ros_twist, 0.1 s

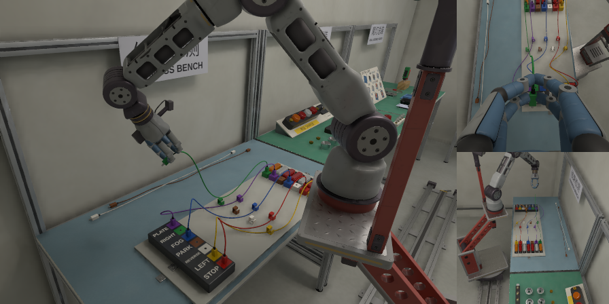R 674 128 1134, -19 -48 -85, -93 36 1, 0, tips 18 -2 145, 18 7 146, -18 11 145, -18 -11 145. Base. Camera 236 792 1527, 33 -84 -44, -93 -38 3

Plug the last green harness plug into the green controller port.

twist: {linear: {x: 0.000, y: 0.000, z: 0.000}, angular: {x: 0.00, y: 0.00, z: 0.00}}
gripper: {position: 0.000}
thumb: {thumb_x: 0.000, thumb_y: 0.000, thumb_z: 0.000}
index: {index_x: 0.000, index_y: 0.000, index_z: 0.000}
middle: {middle_x: 0.000, middle_y: 0.000, middle_z: 0.000}
ring: {ring_x: 0.000, ring_y: 0.000, ring_z: 0.000}
cmd_vel: {linear: {x: 0.000, y: 0.000}, angular: {z: 0.00}}
